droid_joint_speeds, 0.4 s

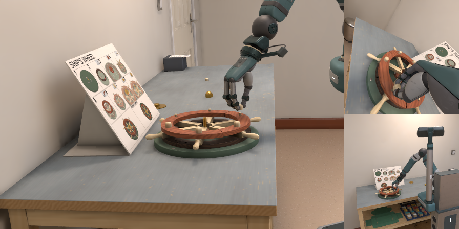R joints -41 22 121 0 0, 443 350 92, 0 0 -100, 76 65 0, 10, tips 15 32 124, 24 58 126, 6 56 126. Torso joints 597. Base. Camera 341 1669 417, 22 -94 -25, -98 -21 -7

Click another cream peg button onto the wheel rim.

[0.01, 0.02, 0.01, -0.04, 0.00, 1.00, 0.000, 0.000, 0.000, 0.000, 0.000, 0.000, 0.000, 0.000, 0.000, 0.000, 0.000, 0.000, 0.000]
